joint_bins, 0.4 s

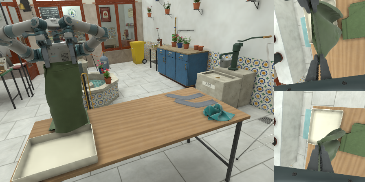R joints 117 11 -97 69 -84 85 -32, 760 -26 532, 39 0 -92, -92 0 -39, 6. L joints 112 23 -87 76 88 -92 -37, 762 126 533, 39 -1 -92, -92 1 -39, 6. Torso joints 788. Base. Camera 1851 146 728, -87 31 -39, 36 93 -7

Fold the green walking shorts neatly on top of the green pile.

122 122 124 109 111 109 119 14 124 121 122 110 111 150 120 13 128 128 128 128
